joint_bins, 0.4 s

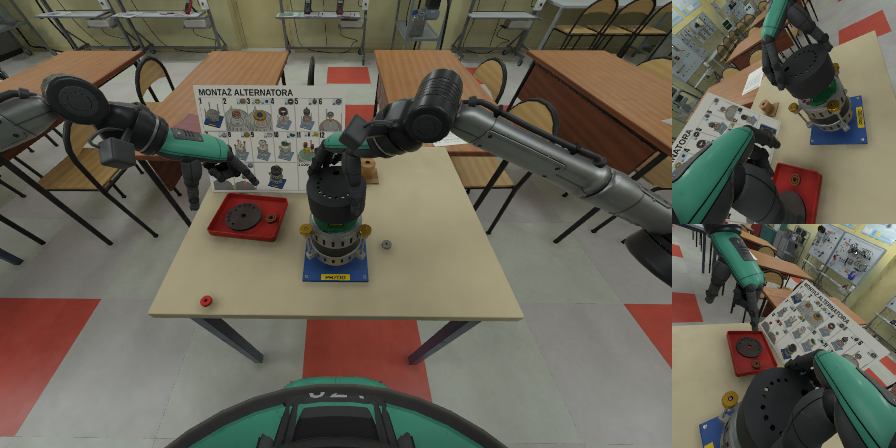R joints 68 43 -64 119 65 -65 36, 437 6 1056, -7 21 -97, 77 63 8, 96, tips 15 -16 121, 21 106 124, 4 105 126, -13 102 122, -28 98 106. L joints 71 74 -65 116 97 -60 -18, 442 210 1041, 0 0 -100, -56 83 0, 72, tips 15 12 123, 15 -105 124, 7 -44 74, -10 -40 66, -21 -39 59. Torso joints 316. Base. Head 0 48. Camera 103 0 1366, 63 0 -78, 0 -100 0

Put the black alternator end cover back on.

120 132 126 132 116 138 133 243 128 128 128 128 128 128 128 128 128 128 128 128 128 128 128 107 152 123 139 145 146 84 124 128 114 127 128 142 127 128 128 128 128 128 128 128 128 128 128 128 128 128 128 128
